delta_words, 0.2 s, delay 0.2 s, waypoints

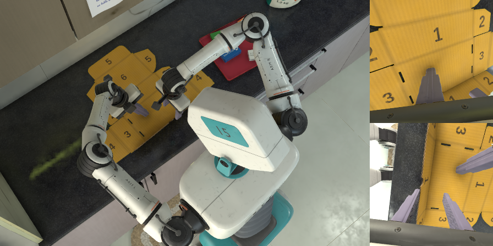R -53 1539 704, -4 100 6, -66 -8 75, 57. L -161 1602 721, 41 90 10, 72 -39 57, 0. Base. Camera 1619, 0 92 39, 100 0 0

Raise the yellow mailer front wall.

R right 20 down 10 near 30 tipleft 1 close 1 L down 8 tipnear 1 cw 1 B500500500
